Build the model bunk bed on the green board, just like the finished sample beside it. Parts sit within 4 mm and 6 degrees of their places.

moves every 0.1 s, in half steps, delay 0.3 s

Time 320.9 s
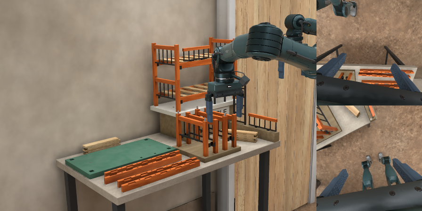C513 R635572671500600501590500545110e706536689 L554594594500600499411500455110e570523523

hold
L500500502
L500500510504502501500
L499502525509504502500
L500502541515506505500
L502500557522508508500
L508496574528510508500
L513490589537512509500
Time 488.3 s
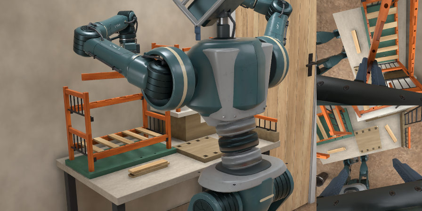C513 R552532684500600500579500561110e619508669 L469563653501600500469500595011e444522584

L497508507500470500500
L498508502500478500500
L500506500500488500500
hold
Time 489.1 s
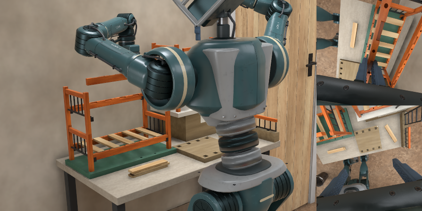C513 R552532684500600500579500561110e619508669 L468565655500600500438500579011e445523585

L498518498493500508500
L500522500494500509500
L502526502492500510500
L505528503492500510500
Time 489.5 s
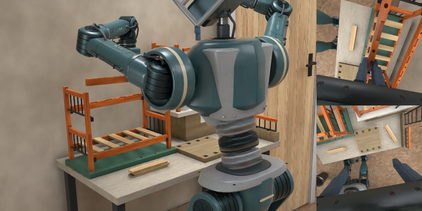C513 R552532684500600500579500561110e619508669 L467569655494600496438500578011e446523587

L505526503494500509500
L502526502
L500528500
L498528500
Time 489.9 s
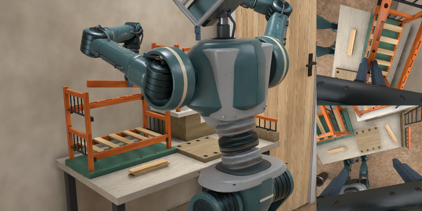C513 R552532684500600500579500561110e619508669 L468575655488599490438500578011e449525591

L498530500502500498500
L500544500506500491500
L500556498513500483500
L500556498513500483500
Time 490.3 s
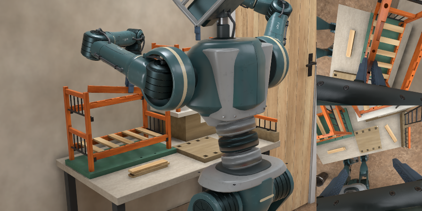C513 R552532684500600500579500561110e619508669 L468583656489599491438500578011e448528591

L500548500511500485500
L500534502506500491500
L500520500
L500522500
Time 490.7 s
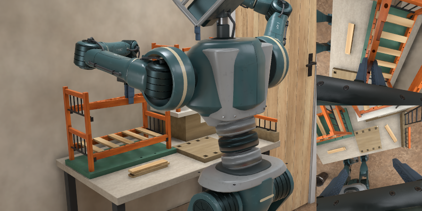C513 R552532684500600500579500561110e619508669 L467593655499600499438500578011e442535586

L500524500
L500518500
hold
hold
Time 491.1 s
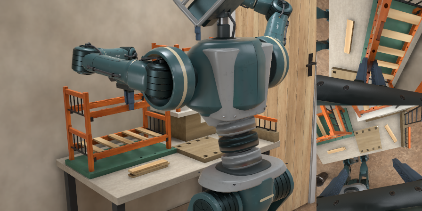C513 R552532684500600500579500561110e619508669 L467599655501600500438501578011e441538586

L500502500500500500500
L500504500500500500515
hold
L500502500
hold
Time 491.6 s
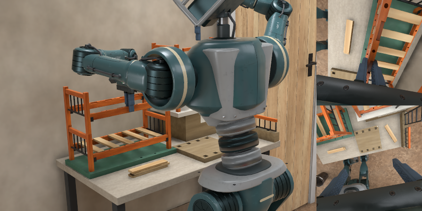C513 R552532684500600500579500561110e619508669 L467599655501600500438500578016e441539586

L500494500
L500472500
L500450500500502500500
L500446500500508500500
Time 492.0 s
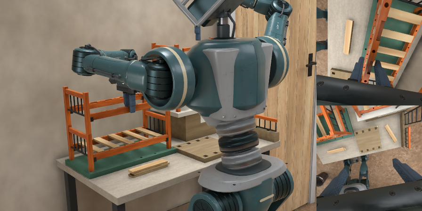C513 R552532684500600500579500561110e619508669 L467599655501600500438500578026e441539586

L500456498500516500500
L500472498500526500500
L502486498500534500500
L507492492500536500500
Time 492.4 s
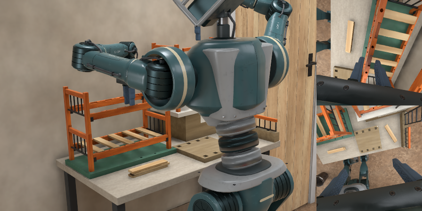C513 R552532684500600500579500561110e619508669 L468590655501600500441500581026e441534585

L510492490500536500518
L512496487500536500500
L513500485500538500500
L511506485500538500500
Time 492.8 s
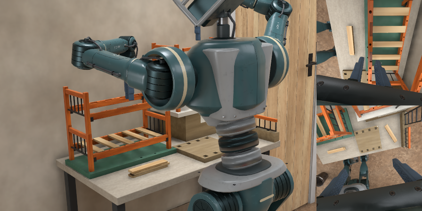C513 R552532684500600500579500561110e619508669 L468586654501600501464500593027e441533584

L510508488500536500500
L510508490500536500500
L510508492500536500500
L509508492500536500500
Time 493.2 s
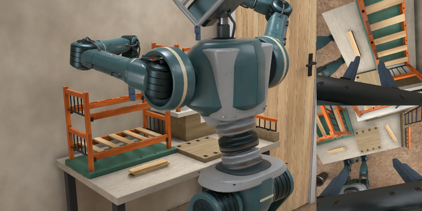C513 R552532684500600500579500561110e619508669 L471586651501600501492500600044e440534583

L509508492500538500500
L510508492500536500500
L509510492500536500500
L509512492498536500500
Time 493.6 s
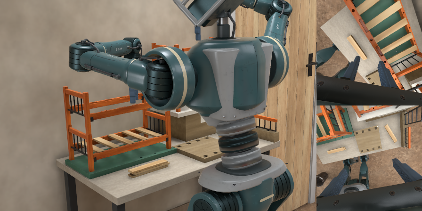C513 R552532684500600500579500561110e619508669 L473588649501600500520499598044e439535582

L509512492498536500500
L509512492500536500500
L509512492502536500500
L509514492500538500500
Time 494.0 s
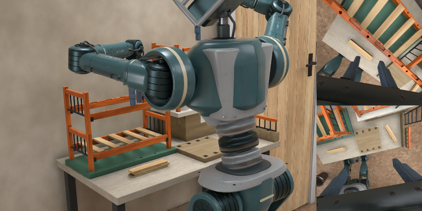C513 R552532684500600500579500561110e619508669 L475591647501600499549500587044e439537583

L507516492500538500500
L509518492500536500500
L507516492500536500500
L509516492500536500500e500500500
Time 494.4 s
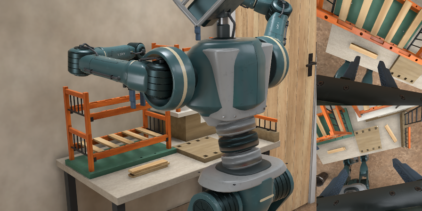C513 R552532684500600500579500561110e619508669 L477594645501600500572500569044e438539582

L509520492500536500500
L509520492500536500500
L507520492500536500500
L507520492500536500500
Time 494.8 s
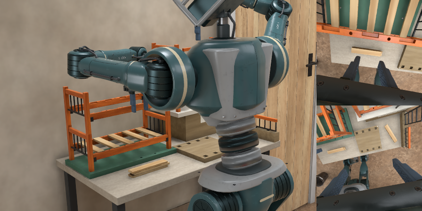C513 R552532684500600500579500561110e619508669 L479597644500600500587500549044e438540582

L509522494500536500500
L509524494500536500500
L509526492500538500500
L509528492500536500500
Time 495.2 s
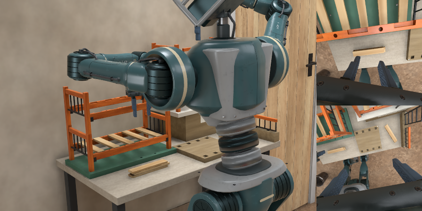C513 R552532684500600500579500561110e619508669 L480602642500600500597500523044e438543582

L509528492500536500500
L509532492500536500500
L509536492500536500500
L510540492500536500500
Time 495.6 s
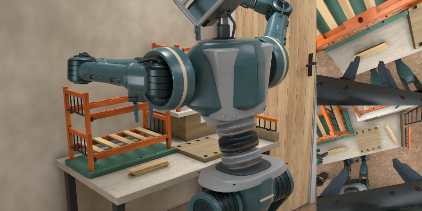C513 R552532684500600500579500561110e619508669 L482608641500600500600500495044e438546582

L510544490500538500500
L510552490500538500500
L512558489500536500500
L512562489500536500500
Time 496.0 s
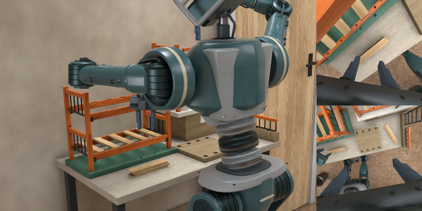C513 R552532684500600500579500561110e619508669 L484617639500600500594500467044e438551582

L510562490500536500500
L509558494500536498500
L507554494500536498500
L503544495500530500500
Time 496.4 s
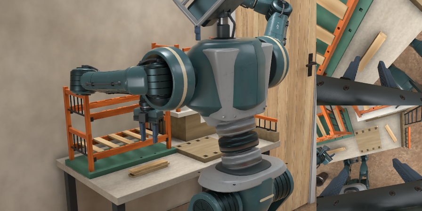C513 R552532684500600500579500561110e619508669 L487631636500600499579500439044e439557583

L502530498502522500500
L500514500
L500504500500502500500
hold
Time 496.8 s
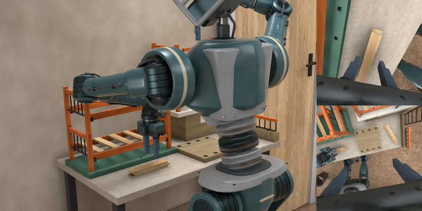C513 R552532684500600500579500561110e619508669 L488641635500600499563499422044e440562584

L500500500
L500502500
L500516500
L500534498
L500540498
